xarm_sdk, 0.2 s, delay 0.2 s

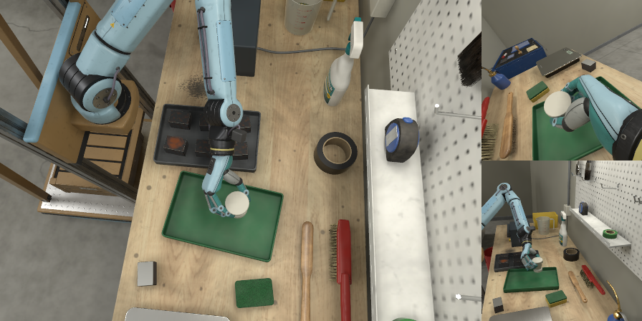R 635 -342 111, 58 -55 -60, -69 -73 0, 37, tips 15 15 124, 21 66 126, 4 68 125, -13 63 122, -28 88 110. Camera 665 -524 962, -3 34 -94, 100 9 0
arm.set_servo_cartesian([634.7, -342.2, 110.6, -179.9, -53.1, -43.6])
arm.set_gripper_position(331)
arm.move_thumb(15.2, 14.5, 124.4)
arm.move_index(20.8, 66.1, 126.0)
arm.move_middle(4.0, 67.8, 124.8)
arm.move_ring(-12.6, 62.8, 121.6)
arm.move_little(-27.9, 87.9, 109.7)

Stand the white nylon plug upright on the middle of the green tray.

arm.set_servo_cartesian([598.0, -352.7, 63.3, -180.0, -53.1, -44.9])
arm.set_gripper_position(201)
arm.move_thumb(17.1, 42.5, 118.4)
arm.move_index(20.2, 48.9, 120.9)
arm.move_middle(4.2, 61.9, 122.9)
arm.move_ring(-12.3, 59.4, 120.7)
arm.move_little(-28.0, 89.0, 109.6)
